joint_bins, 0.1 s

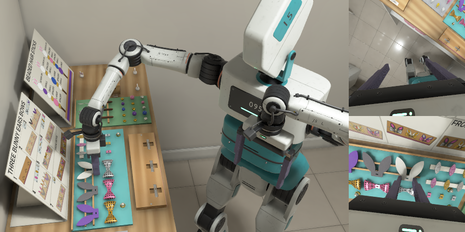R joints 100 68 -122 87 -84 67 57, 453 -464 28, 0 0 -100, -66 -75 0, 39. L joints 134 37 -98 108 129 -97 72, 347 136 358, 0 0 -100, 0 -100 0, 128. Torso joints 363. Base. Camera 1140 437 1235, -60 -47 -65, -64 77 4

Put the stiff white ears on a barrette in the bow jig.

133 131 130 132 127 134 130 1 128 128 128 128 128 128 128 255 128 128 128 128
